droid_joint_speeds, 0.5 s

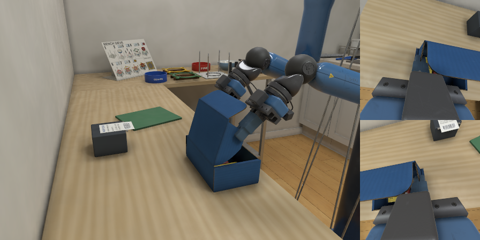R joints -16 -1 110 -17 -65 22, 569 -137 153, 72 -7 -69, -10 -100 0, 2. L joints -23 4 104 -15 -64 20, 586 56 152, 72 -6 -69, -8 -100 0, 2. Torso joints 818. Base. Camera 972 581 432, -36 -86 -35, -92 39 -1

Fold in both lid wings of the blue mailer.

[-0.23, -0.35, -0.38, -1.46, 1.07, 1.53, 1.00, -0.19, -0.36, -0.33, -1.40, 1.12, 1.46, 1.00, 0.000, 0.000, 0.000, 0.000]
